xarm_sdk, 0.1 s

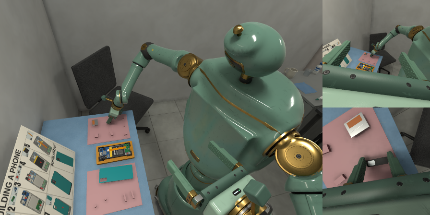R 366 -529 23, 37 -22 -90, -51 -86 0, 47. L 345 128 547, 3 -100 -10, -99 -2 -10, 110. Base. Camera 542 258 898, -41 -58 -70, -86 50 9
right.set_servo_cartesian([366.4, -528.8, 23.0, 179.7, -25.7, -30.2])
right.set_gripper_position(366)
left.set_servo_cartesian([345.2, 128.3, 547.4, -133.9, -82.1, -134.8])
left.set_gripper_position(850)
base.move(0.0, 0.0, 0.0)

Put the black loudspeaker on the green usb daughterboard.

right.set_servo_cartesian([366.3, -528.5, 28.4, 179.7, -25.8, -30.2])
right.set_gripper_position(339)
left.set_servo_cartesian([345.1, 128.3, 547.5, -133.9, -82.1, -134.8])
